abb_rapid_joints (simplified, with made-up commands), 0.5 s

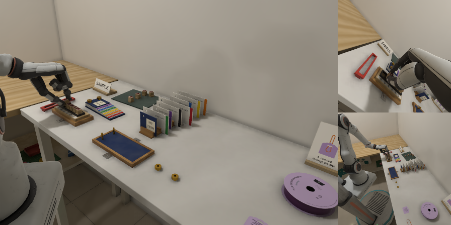R joints -19 16 130 -102 65 107, 572 -43 66, 10 -40 -91, 70 -62 35, 0, tips 31 49 176, 30 82 180, 8 57 91, -14 53 84, -30 53 77. Torso joints 523. Base. Camera -332 -272 444, 88 -17 -44, -17 -98 4
MoveAbsJ [-18.8,16.5,129.7,-102.0,65.0,106.8], v10, fine, tool0;
g_MoveTo 0.0;
Set_thumb [31.4,48.9,176.4];
Set_index [30.3,82.2,179.7];
Set_middle [7.6,57.4,90.8];
Set_ring [-13.7,53.3,83.6];
Set_little [-30.2,53.4,77.2];
Set_torso [523.1];
Set_base [0.0,0.0,0.0];

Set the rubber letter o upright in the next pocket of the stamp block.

MoveAbsJ [-19.3,16.9,129.5,-101.7,65.0,107.2], v10, fine, tool0;
g_MoveTo 0.2;
Set_thumb [31.7,53.1,175.3];
Set_index [30.0,77.4,178.4];
Set_middle [7.7,57.5,90.7];
Set_ring [-14.1,53.3,83.0];
Set_little [-29.4,53.4,77.5];
